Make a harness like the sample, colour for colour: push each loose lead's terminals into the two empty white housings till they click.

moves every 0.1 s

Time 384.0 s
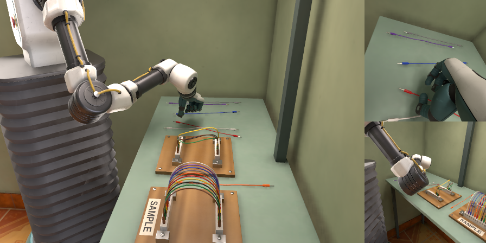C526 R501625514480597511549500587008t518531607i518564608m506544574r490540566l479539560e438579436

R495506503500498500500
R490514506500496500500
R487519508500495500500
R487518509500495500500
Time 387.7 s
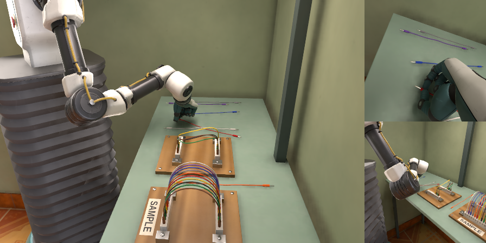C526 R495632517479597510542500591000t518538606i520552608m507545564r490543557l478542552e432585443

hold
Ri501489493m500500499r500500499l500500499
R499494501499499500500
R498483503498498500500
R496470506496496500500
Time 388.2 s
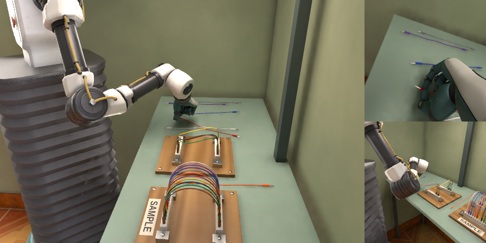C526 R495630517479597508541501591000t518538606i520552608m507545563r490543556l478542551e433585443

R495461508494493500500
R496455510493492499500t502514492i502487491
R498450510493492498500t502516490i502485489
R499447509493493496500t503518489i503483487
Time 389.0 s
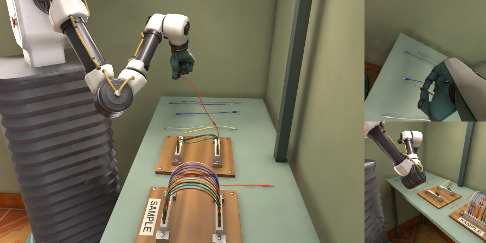C526 R494590520492599487527515595000t518538606i519552608m507545563r490543556l478541551e451582453

R507460490492503488500t503520486
R514471486493506487500t503521486i505480484
R523483483495509487500
R530492480495511485500i505481484m500500499r500500499
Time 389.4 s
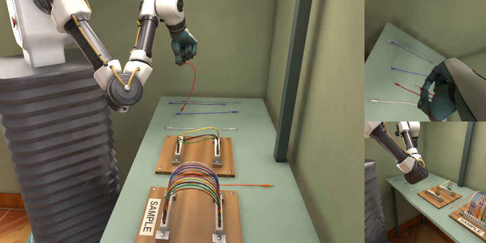C526 R501578514508597478537518591000t518538606i519552608m507545564r490543557l478541552e457579454

R533497478495511485500t502517489i504484488r500501499l500500499
R535499479495511484500t502516490
R536499479495511483500t502518488i504483486
R537500478495511483500t503520486i505481484
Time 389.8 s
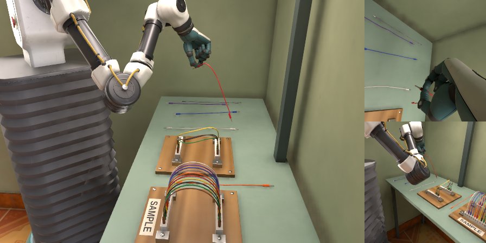C526 R516577505524592469554513583000t518538606i519552608m507545563r490543556l478542551e456579451

R537500478495510483500t503522484i505479482
R537501477494510483500t503523483i505478481
R537500477492509482500
R537500477491508483500
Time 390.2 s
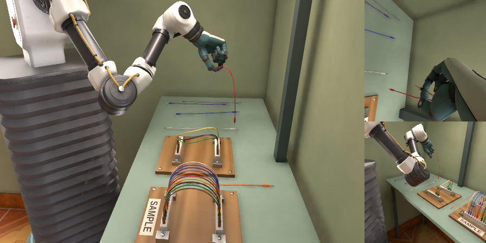C526 R532577494540581458568505573000t518538606i519552608m507545563r490543556l478541551e453580450

R537500476490508483500
R537502476489507484500
R534504478487505485500
R528508481488504487500
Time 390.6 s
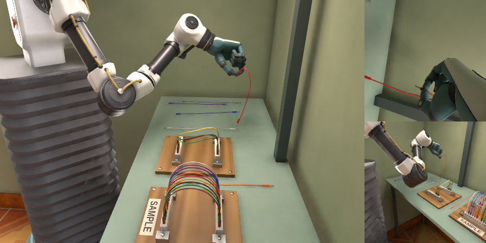C526 R548577484551564442575500566000t518538606i519552608m507545563r490543556l478541551e452582452

R518517485489503490500
R507527487492502493500
R493536490495502496500
R481540490496502498500t503520486i505481484m500500499r499500499
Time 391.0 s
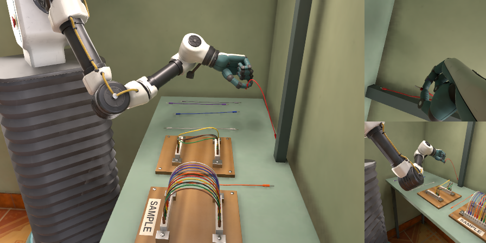C526 R552587478554551433578500563000t518538606i519552608m507545563r490543556l478541551e446585453

R470538488497503499500t502516490i504484488m500501498r499501498l500501499
R462533485497505499500t501511493i503488491
R456527482498506499500t501512493r500500499
R452522481498507499500t501514491i503486489m500500501r500499500
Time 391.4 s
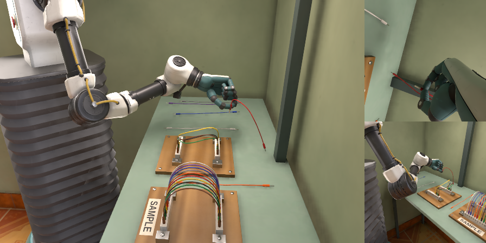C526 R537601471550548428581501558000t518538606i519552608m507546561r490544555l478542550e430588447

R450516480498507498500t502517489i504484487l501500501
R448513482497507498500t502519487i504482485m500499501r500500501
R447509484497506497500t503521485i505480483
R447505488497504497500t503523483i505478481
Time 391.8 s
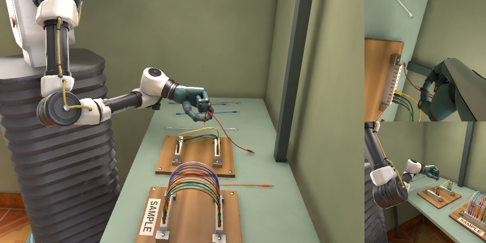C526 R516607463545544422586500551000t518538606i519552608m507545562r490543556l478542551e413586439

R448501490497503497500
R456501491497503496500
R468504492495502496500
R482510492493500497500
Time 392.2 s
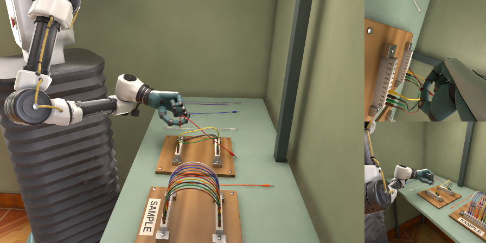C526 R498608459545538419588497548000t518538606i519552608m507545562r490544556l478542551e396581436

R496517491493499498500t503520486i505481484
R504520492494499499500t502516490i504484488m500501499r500500499l500500499
R507519494496499500500t501511493i502488491r500501498
R505515496498499500500t501510494i503489492r500500499
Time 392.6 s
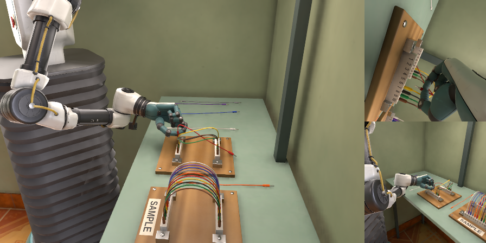C526 R498616455547530417587500549000t518538606i519552608m507546562r490544555l478542550e395581435

R503511498
R501506500
R500502501m500499501r500500501l500500501
hold
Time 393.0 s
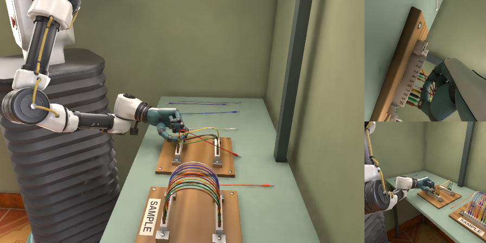C526 R498619454547530417587500549000t518538606i519552608m507546562r490543555l478542550e396581435

hold
hold
hold
R501499501499500500500
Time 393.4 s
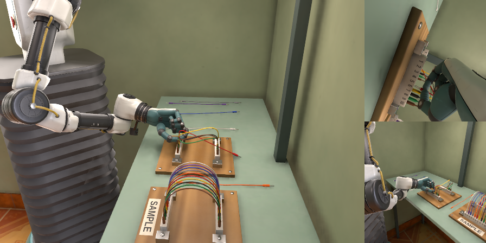C526 R498619454547530417587500549000t518538606i519552608m507545562r490544556l477542551e396581435

hold
R501498502
hold
R500500502
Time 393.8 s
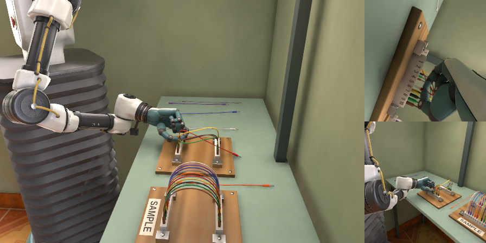C526 R499619454547529417587500549000t518538606i519552608m507545562r490544556l477542551e396581435

R500502502
R500502502
R500502502
hold
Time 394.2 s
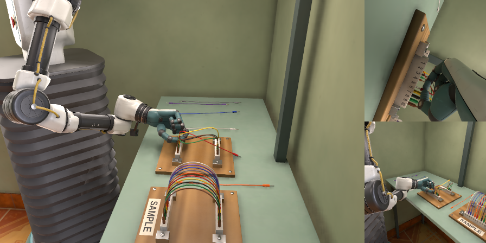C526 R498620455547529417587500549000t518537606i519552608m507545562r490544556l477542551e396582436

hold
Rt502513492i503486489
Rt502516491i504484488
Rt502518489i504482486
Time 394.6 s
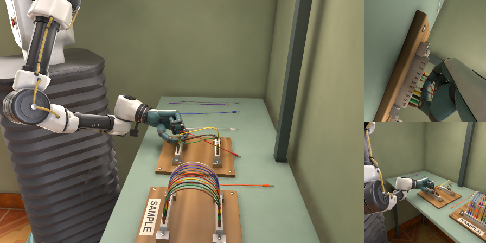C526 R498620455547529417587500549000t518538606i519552608m507545562r490544556l477542551e396582436

Rt503520487i505481484
R501500501t504523484i506478480
R501502502502500501500
R501504503503500502500
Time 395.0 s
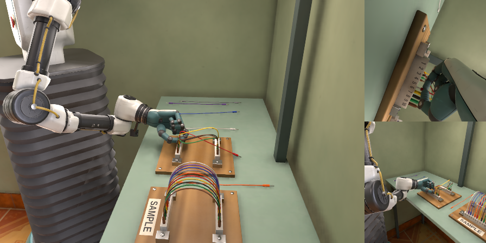C526 R498620455547530417587500549000t517538606i519552609m507545562r490544556l477542551e396582436

R500505503503500502500
R500506502503500502500
hold
hold
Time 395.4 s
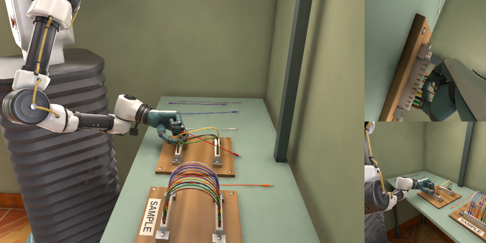C526 R498622455547534418587500550000t516538606i519552609m507545562r490544556l477542551e396582436

hold
hold
hold
R501501502t503512493i503487490
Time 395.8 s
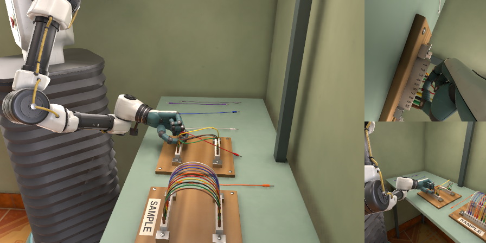C526 R498622455547534418587500550000t516538606i519552609m507545562r490544556l477542551e396582436

R501499502t500500501i500499500
Rt500498500i500502500
R501497501t500496500i499504500
R501493500500500500500t501493501i499510500m500500502r500499502l501499502
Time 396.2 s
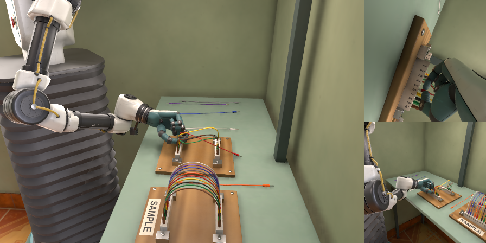C526 R499622455546534418587500549000t516536606i519554609m507545562r490544556l477542551e396582436

R500488500501500500500t501493501i499507499m500498507r500498506l500499502
R499487500t502497500m500498508r500499504l500499503
R499489501t501502499m499499507r500497504l501498505
R500493501t501504500m499501505r500498504l501499503
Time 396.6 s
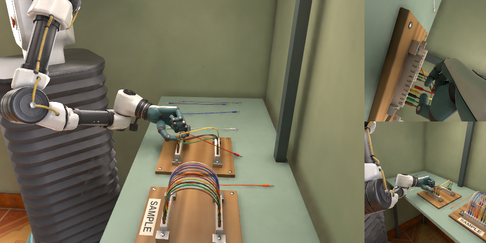C526 R498618455546535419587500550007t517530607i518561608m507543569r490542560l477541553e396580433

R500497501500500501500m500500502r500499505
Rm500500502l500500502
Rm500500502
hold
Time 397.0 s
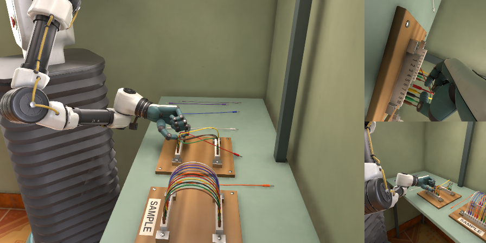C526 R498617455546536419587500550003t518534607i518561608m506543574r490540566l478540558e396579433

Rt500503500i501494500l501499502
Rt500504500
Ri501494500
Ri501494499
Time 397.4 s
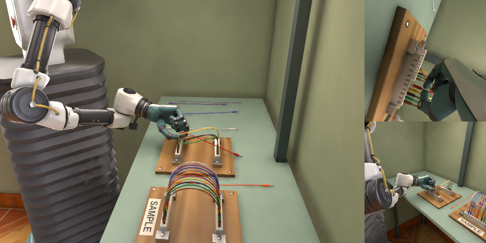C526 R498617455546536419587500550000t518537607i519555608m506543574r490540566l479539559e396579433

hold
Rt500502500
Rt500504500i500495499
R500498502500500499500
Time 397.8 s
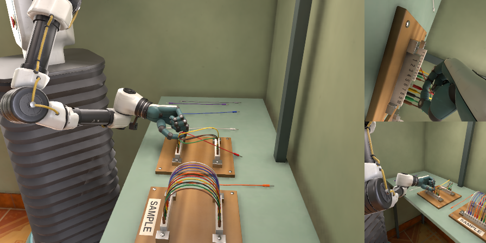C526 R498617455546536419587500549000t518539608i519552609m506543574r490540566l479539559e396579433

R500499502t500505499
R500500502t500506496i501494496m500500499
R500502501t502516489i503486489m500500497r500500498l500501498
R500505500t504524481i506479481r500500497
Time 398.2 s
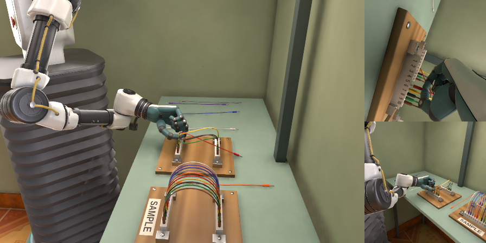C526 R498617455547535419587499550000t518540607i519551608m506543572r490540565l479539558e396580433

R500507500t504525480i506477480m500500497l501500497
R500509499m500500497r500500497l501500498
R500510499m500500497r500500497l501500498
R500512499m500500497r500500497l500500498
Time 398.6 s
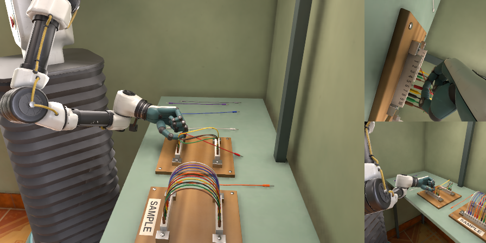C526 R498618455547535419587499550000t518541606i519550608m506543569r490540561l479540555e396580433

R500512498m500500497r500500497l500500498
R500512498t504523483i505479482m500500497l500500498
Rt504520485i505481484m500500497r500501497l500501498
Rt503518488i504483487m500501498r500501498
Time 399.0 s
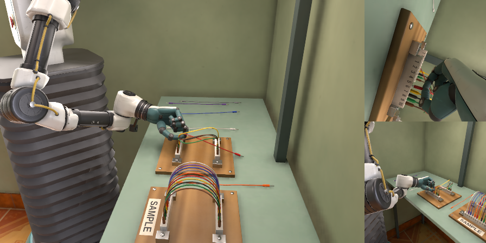C526 R499618455547535419587499550000t517541606i519551608m507543565r490541558l479540553e397580433

Rt502515490i503485489r500502499l500501499
Rt502512492i503488492m500501501
Rt501510494i502491494m500500502r499501501l500500501
R499509499t501507496i502493496m500500503r499500502l500499502
R499510499t501505497i501495497m500499503r500499503l501499503
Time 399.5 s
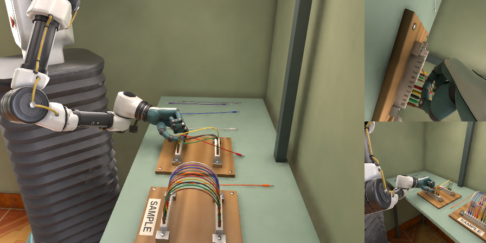C526 R498619455547535419587499550000t517540607i519551608m507544566r490542558l478541553e397580434

R499511499m500500503r500499503l501499503
Rm500500503r500499503
hold
Rt506507497i502493496
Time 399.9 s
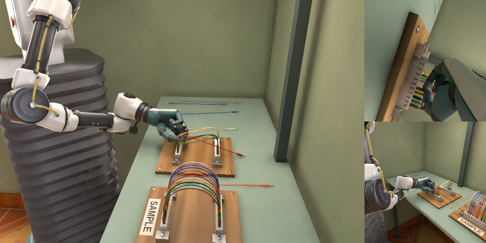C526 R498621455547535419587499550000t513539606i519552608m507544570r490541562l479540556e396580434

hold
R499504498t506507497
R499499500t506503499i497496495m500500501r500500501l500500501
R499494501t505495502i494504497m500500503r500500502l500500502
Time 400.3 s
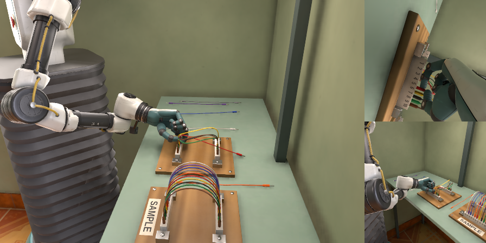C526 R498620455547536419587499550000t513540605i523553610m507544570r490541563l479539556e396580434

R499491502t504491502i495510498m500500504r500500502l500499502
R499490503t503490502i497511500r500500502l500500502
R496489509r500500502
R493488515500501500500t500498499
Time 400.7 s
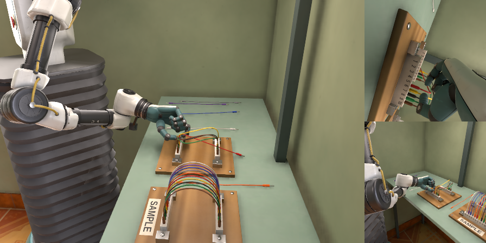C526 R498617456546536419587500550008t517530607i518563608m507544574r490540565l478539559e395580434

R492485519501503500500t500500499
R494484517502506499500
R499487512503510499500i500499500
R505492506505513499500
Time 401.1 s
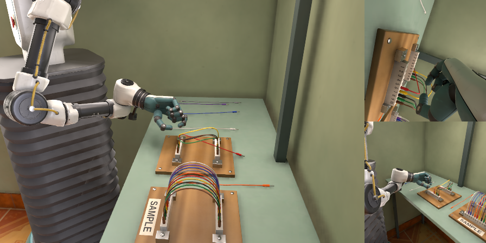C526 R495612462540538416591497542008t517530606i518564608m507544574r490540566l478539559e391586445

R511499502506516499500
R517504500507517500500
R527509501506517501500
R537511502506517501500
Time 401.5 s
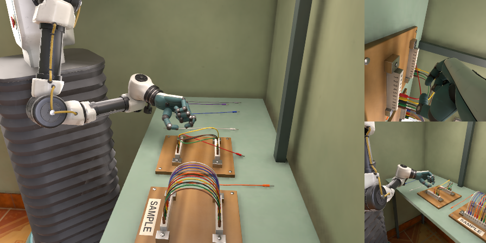C526 R501614461520546413598494520008t517530606i518563608m507544574r490540566l478539559e403593454

R546511501505518502500
R551508499505518502500
R552503497506518502500
R548497496506518502500
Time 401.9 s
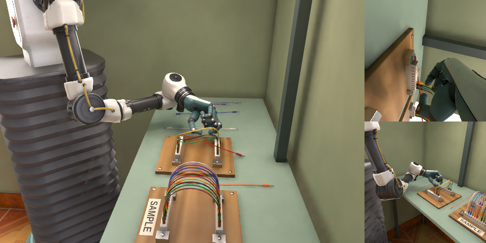C526 R520618461497552415600497494008t517530606i518563608m507544574r490540566l478539559e429595465

R538493496505515502500
R526492497504511501500
R512494498502506501500
R502497499501502500500
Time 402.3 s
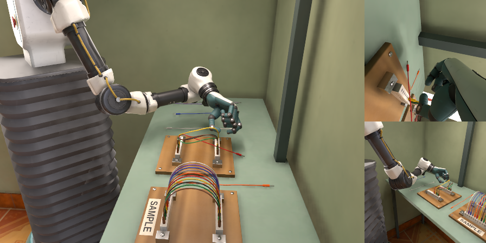C526 R532616459481557420597500477008t517530606i518563608m507544574r490540566l478539559e445591471

hold
R499498500
hold
R500499499502501498500
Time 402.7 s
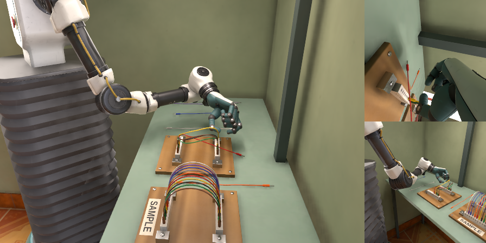C526 R532616459481557420597500477008t517530606i518563608m507544574r490540566l478539559e445591471

R500500495506504494500
R500499491509506491500
R500499489511508489500
R499499490512509488500
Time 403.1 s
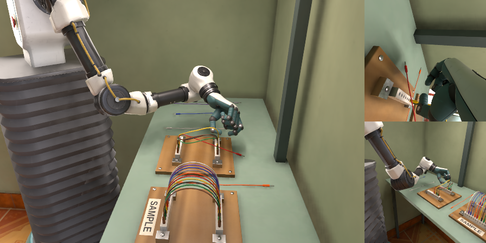C526 R532617456482568428595493469008t517530606i518563608m507544574r490540566l478539559e445590466

R500498491513509487500
R500497492513509487500
R500496492513510488500
R500496493513510489500
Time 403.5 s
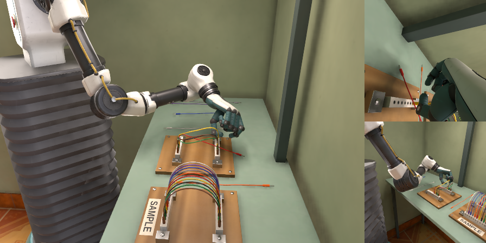C526 R532617454486581442589484457008t517530606i518563608m507544574r490540566l478539559e444588458

R501495495513510489500
R500495496512510489500
R500494497513510489500
R499494498513510489500
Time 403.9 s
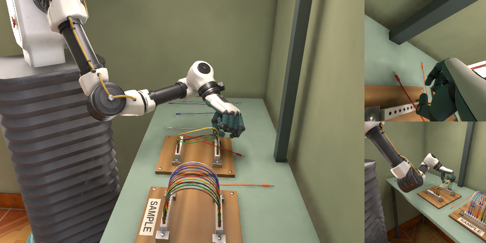C526 R533616452494592462577480439008t517530606i518563608m507544574r490540566l478539559e444584450

R499493499513510490500
R498493500514511491500
R498492501514511491500
R497493502514511491500
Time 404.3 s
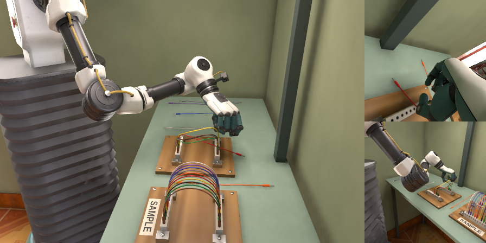C526 R533614452503598481564483425008t517530606i518563608m507544574r490540566l478539559e445580441

R496492504513512492500
R495492505514513493500
R494492506514513494500
R493493506512511495500
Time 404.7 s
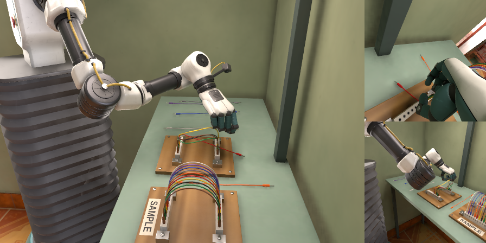C526 R532612454512599499549493413008t517530606i518563608m507544574r490540566l478539559e445573433

R493495505509510497500
R495497504506506498500
hold
hold
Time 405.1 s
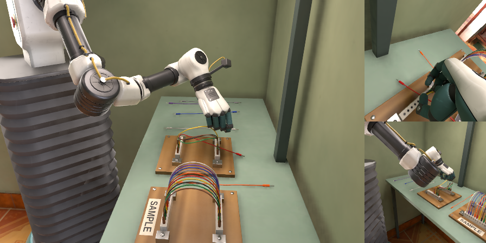C526 R530611456516598507540500408008t517530606i518563608m507544574r490540566l478539559e446569429

R500498501
hold
R502499499499501501500
R511501492498504502500
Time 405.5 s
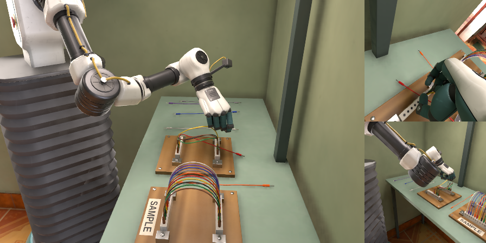C526 R531611455515599506539500408008t517530606i518563608m507544574r490540566l478539559e446569430

R520504485497507503500
R526508482496509506500
R527511483496509509500
R523514491497508512500
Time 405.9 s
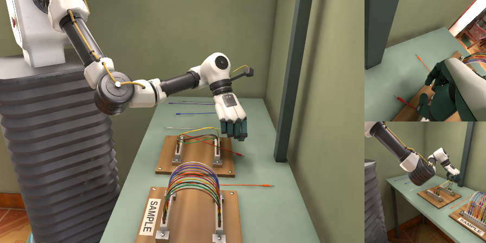C526 R541615448505600501528499404008t517530606i518563608m507544574r490540566l478539559e453575442

R518515499498506514500
R511515508499504515500
R507514513500501514500
R502515515501500511500
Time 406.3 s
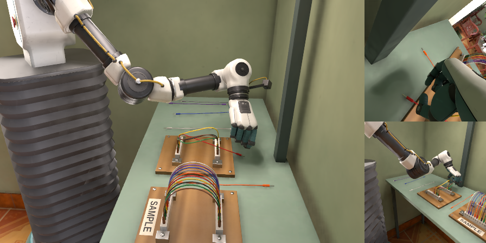C526 R545622451485599501524504403008t517530606i518563608m507544574r490540566l478539559e464576461

R499517512501500507500
R496518507500500504500
R496517504500499502500
R496515502
